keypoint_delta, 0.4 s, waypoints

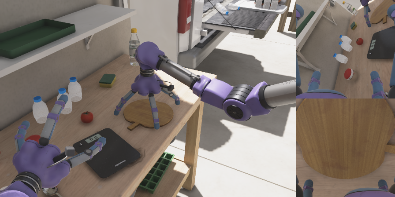R -9 708 1020, 0 100 0, -97 0 -26, 195, tips 0 -137 159, 138 0 161, 0 138 161, -138 0 161. L -241 499 607, 14 7 99, 98 15 -15, 195, tips 0 110 179, 110 0 179, 0 -110 179, -110 0 179. Camera 1608, -1 54 84, 100 1 0

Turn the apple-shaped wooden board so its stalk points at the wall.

R501502500498501501498499501i500500500m500500500r500500500 L500500500
